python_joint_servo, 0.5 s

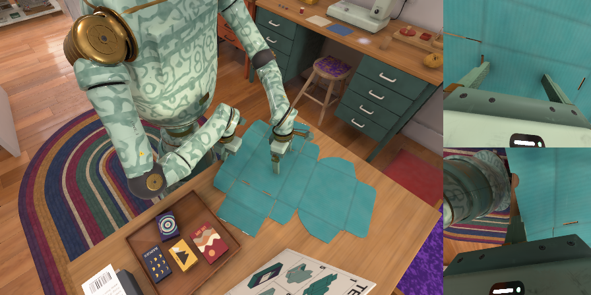R joints 41 27 -82 115 77 -112 30, 269 -73 28, -2 1 -100, 100 0 -2, 0. L joints 41 9 -62 80 58 -103 89, 460 37 16, 20 0 -98, 0 -100 0, 110. Torso joints 391. Base. Camera 523 -515 746, -31 52 -79, 86 51 0
right.servo_j([0.712, 0.479, -1.439, 2.014, 1.350, -1.959, 0.529])
right.gripper.move(0.000)
left.servo_j([0.718, 0.165, -1.084, 1.403, 1.019, -1.792, 1.545])
left.gripper.move(0.110)
torso.move(0.391)
base.move(0.000, 0.000, 0.000)

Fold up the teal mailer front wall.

right.servo_j([0.767, 0.560, -1.306, 2.067, 1.434, -1.857, 0.388])
left.servo_j([0.713, 0.161, -1.093, 1.369, 1.005, -1.753, 1.519])
